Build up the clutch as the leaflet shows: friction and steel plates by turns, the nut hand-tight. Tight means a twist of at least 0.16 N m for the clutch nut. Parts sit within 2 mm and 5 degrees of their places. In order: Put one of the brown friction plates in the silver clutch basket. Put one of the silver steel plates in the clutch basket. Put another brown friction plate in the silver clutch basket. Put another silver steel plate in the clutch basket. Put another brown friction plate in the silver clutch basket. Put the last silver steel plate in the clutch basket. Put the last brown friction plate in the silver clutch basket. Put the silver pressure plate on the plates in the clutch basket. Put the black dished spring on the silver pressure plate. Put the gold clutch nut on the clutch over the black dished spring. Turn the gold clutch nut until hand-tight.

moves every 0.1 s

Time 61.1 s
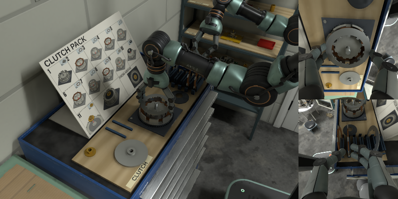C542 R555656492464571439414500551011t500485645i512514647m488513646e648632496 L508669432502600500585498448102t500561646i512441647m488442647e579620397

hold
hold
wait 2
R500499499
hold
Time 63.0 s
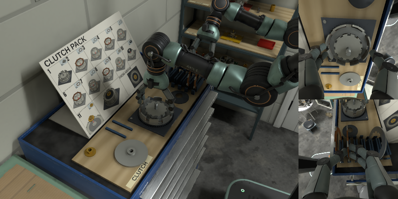C542 R552661487464571439414500551000t500491646i512508647m488509647e645632491 L508670432501600500585499448109t500564646i512438647m488439647e579620397

Ri500498499m500499500 Lt500503500
Rt500509495i500492496m500495497 Lm500497500
Rt500517491i500487493m500489494 Li500499500
Rt500521488i500483492m500485493
hold
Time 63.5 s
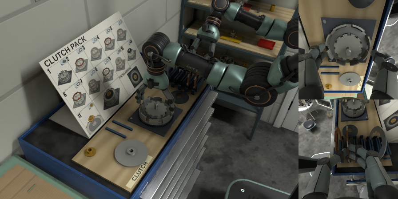C542 R552661487464571440414500551000t500493645i512507646m488507646e645632491 L508671432501600500585499448114t500566646i512435647m488435647e579620397

hold
L502498499
L502495499
L501490499
L501481500
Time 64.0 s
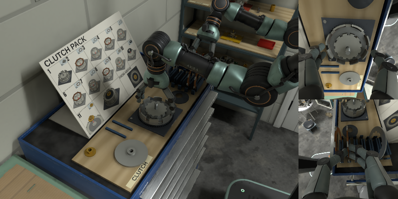C542 R552661487464571440414500551000t500492645i512507646m488507646e646632491 L508669432501600500585499448115t500566646i512435647m488435647e579620397

R501497499 L501473500502500500500
R501491499 L501473499505500500500
R500485498499500501500 L501479498507500500500t500504500i500495500m500495500
R498480494496500503500 L502482498509500500500t500507500i500492500m500493500
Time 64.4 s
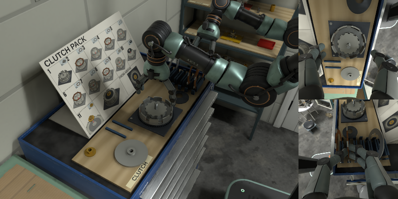C542 R552658486464571439414500551000t500493645i512507647m488507646e645632491 L508659432501600506585502448117t500567646i512434647m488434647e578620396

R496479489492500504500 L501482497510501500500
R491476482488500507500 L501481498512501500500
R487473477485500509500 L501482498512500500500m500499500
R486473475483500509500 L501483498511500500500
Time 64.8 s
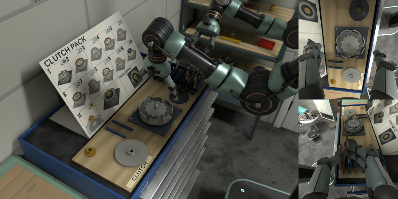C542 R548649480458557430414500551000t500493645i512507647m488507646e644632490 L508652432501598521585511448126t500574646i512427647m488428647e577621389

R486475475483501508500 L501482498511500501500
R486481480485502503500 L502482500512501501500
R486487485487504496500 L503482503512501500500
R484492490490506487500 L503482506512501500500
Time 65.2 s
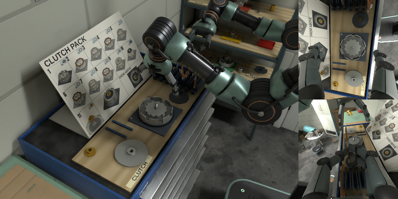C542 R541640471453539421416508553000t500493645i512507647m488507646e641631487 L509644432500593537584520450126t500574646i512427647m488427647e576622382

R484496494492507480500 L504483509511500500500
R482497496493508475500 L504484510511500501500
R482498496493508473500 L504486511510500501500
R481497496493508472500 L505489511508501500500
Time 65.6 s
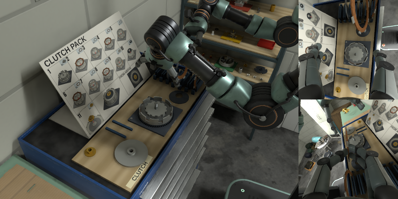C542 R534639469459544420430540559000t500493645i512507647m488507646e631627486 L510638437500586551584528453126t500574646i512427647m488427647e576623378

R482498496494508472500 L505493512
R481498496494508472500 L505496512502500500500
R481498497493508473500 L505498513
R481499497493509474500 L505499512
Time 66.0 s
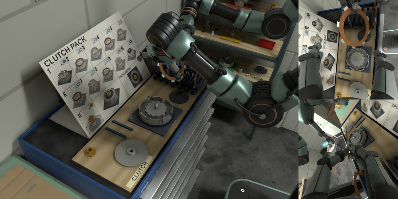C542 R525639467469551420459569559000t500493645i512507647m488507646e618619488 L511636442500584554584529454126t500574646i512427647m488427647e577623381

R481499497494509473500 L505499512
R482499497495507475500 L505499511
R484499498495506479500 L505499510
R489500498496505486500 L504499507
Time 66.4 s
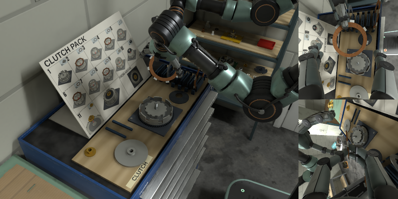C542 R518639466479553418489582556000t500493645i512507647m488507646e606608491 L513636446500584554584529454126t500574646i512427647m488427647e578623386

R495499499498503492500 L503499504
R499498500500502496500
Rt500519490i500484492m500485493
R502499499
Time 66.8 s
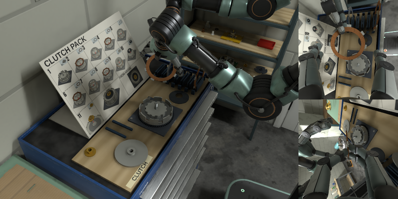C542 R516640466481553417501584554000t500493645i512507647m488507646e604604492 L513637448500584554584529454126t500574646i512427647m488427647e579623387

L501499500
hold
L501502503
L501506505499500501500
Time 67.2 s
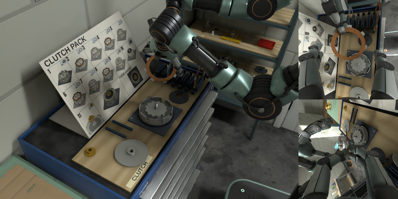C542 R516640466481553418501584554000t500493645i512507647m488507646e604604492 L513637448500584554584529454126t500574646i512427647m488427647e579623388

L502512509498500502500
L502516512497500502500
L502515512497500502500
L502511509498499502500
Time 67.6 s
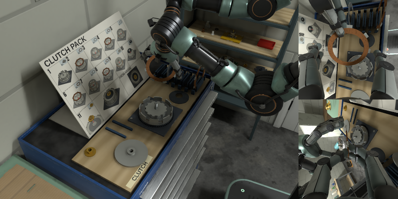C542 R516640466481553418501584554000t500493645i512507647m488507646e604605492 L513643452498586551583530453126t500574646i512427647m488427647e582623393

L501506505
hold
hold
L501499499t500496500i500503500m500504500
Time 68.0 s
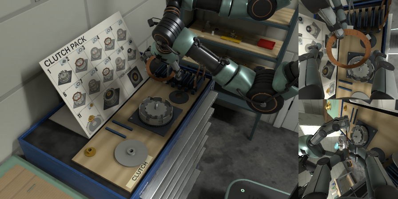C542 R516640466481553417501584554000t500493645i512507647m488507646e604605492 L513645453497586550583530454126t500574646i512427647m488427647e583624394

Lt500489500i500511500m500511500
Lt500489499i500511499m500511499
Lt500495500i500510499m500510499
Lt500500501i500499500m500499500
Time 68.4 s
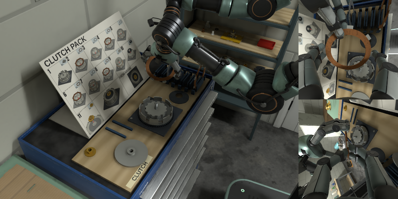C542 R516640466481553417501584554000t500493645i512506646m488507646e604604492 L513645453497586550583530454115t500568645i512436646m488436646e583624394

Lt500495503i500501502m500502502
Lt500489504i500505503m500505503
Lt500489503i500508503m500508503
Lt500488502i500510502m500509502
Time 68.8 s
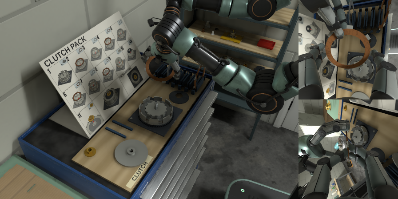C542 R516640466481553418501584554000t500493645i512507646m488507646e604604492 L513645453497586550583530454114t500566647i512434647m488436648e583624394

Lm500508501
Li500511501m500505500
hold
Rt500518491m500484492
